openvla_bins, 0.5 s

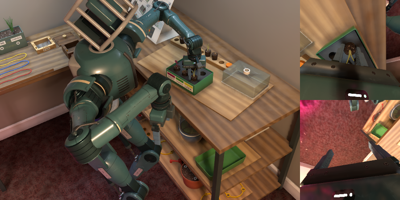R 44 104 1207, 7 74 67, 31 -66 69, 110. L 228 -120 1748, 7 74 67, -100 2 9, 34. Base. Camera 1191, -7 -74 -67

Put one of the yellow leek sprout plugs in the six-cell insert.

128 128 128 128 128 128 255 128 128 128 128 128 128 113 128 128 128
